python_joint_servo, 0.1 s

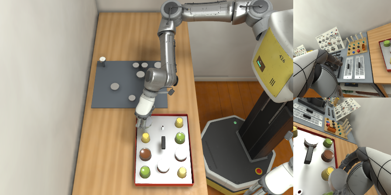R joints 74 42 -87 103 52 -44 46, 664 -6 137, -1 0 -100, 70 71 -1, 52, tips 13 15 134, 26 84 135, 7 84 135, -11 47 60. L joints 66 131 -65 133 -91 52 -133, 384 449 362, 0 0 -100, -95 -30 0, 104, tips 9 10 133, 25 -112 135, 6 -113 135, -11 -113 131. Torso joints 791. Base. Camera 809 595 1268, -13 -54 -83, -97 24 0
right.servo_j([1.288, 0.730, -1.515, 1.790, 0.906, -0.761, 0.807])
right.gripper.move(0.052)
right.move_thumb(0.013, 0.015, 0.134)
right.move_index(0.026, 0.084, 0.135)
right.move_middle(0.007, 0.084, 0.135)
right.move_ring(-0.011, 0.047, 0.060)
left.servo_j([1.155, 2.294, -1.136, 2.319, -1.592, 0.899, -2.320])
left.gripper.move(0.104)
left.move_thumb(0.009, 0.010, 0.133)
left.move_index(0.025, -0.112, 0.135)
left.move_middle(0.006, -0.113, 0.135)
left.move_ring(-0.011, -0.113, 0.131)
torso.move(0.791)
base.move(0.000, 0.000, 0.000)

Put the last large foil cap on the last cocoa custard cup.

right.servo_j([1.319, 0.595, -1.513, 1.659, 0.923, -0.767, 0.800])
right.gripper.move(0.037)
right.move_thumb(0.014, 0.029, 0.132)
right.move_index(0.025, 0.076, 0.135)
right.move_middle(0.007, 0.078, 0.134)
right.move_ring(-0.011, 0.046, 0.061)
left.servo_j([1.156, 2.295, -1.136, 2.318, -1.589, 0.899, -2.322])
